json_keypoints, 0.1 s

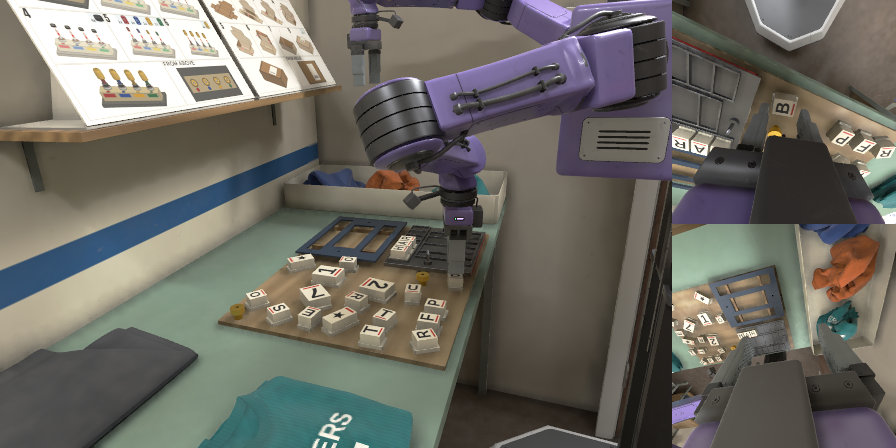R 596 -215 399, 0 0 -100, 0 -100 0, 94. L 291 100 62, 0 0 -100, -28 96 0, 42. Base. Camera 118 952 452, 43 -84 -33, -90 -44 -5
{"right": {"points": [596.4, -215.2, 519.3, 596.4, -158.2, 399.3, 596.4, -272.2, 399.3]}, "left": {"points": [290.6, 99.4, 182.3, 282.5, 129.2, 62.3, 299.7, 69.9, 62.3]}, "base": [0.0, 0.0, 0.000]}

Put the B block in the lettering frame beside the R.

{"right": {"points": [596.4, -215.2, 519.2, 596.4, -158.2, 399.2, 596.5, -272.2, 399.2]}, "left": {"points": [290.8, 99.3, 173.2, 282.6, 129.2, 53.2, 299.9, 69.9, 53.1]}}
